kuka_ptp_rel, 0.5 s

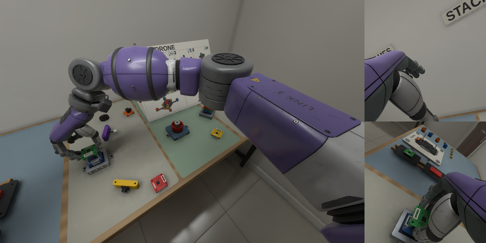R joints 126 3 -92 73 118 -60 -42, 474 181 74, -4 1 -100, -26 97 2, 36, tips 15 17 125, 24 68 126, 6 68 125, -10 41 59. L joints 124 56 -40 116 41 -112 59, 538 321 371, 46 13 -88, -74 -49 -47, 96, tips 15 12 123, 21 -106 124, 4 -106 125, -13 -107 122. Torso joints 315. Base. Head -18 43. Camera 195 -26 381, 70 -23 -68, -31 -95 0

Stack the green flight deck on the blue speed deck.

R: PTP_REL {A1 -0.56, A2 -0.02, A3 -0.19, A4 0.05, A5 -0.42, A6 0.38, A7 -0.12}
R: GRIP(21.5)
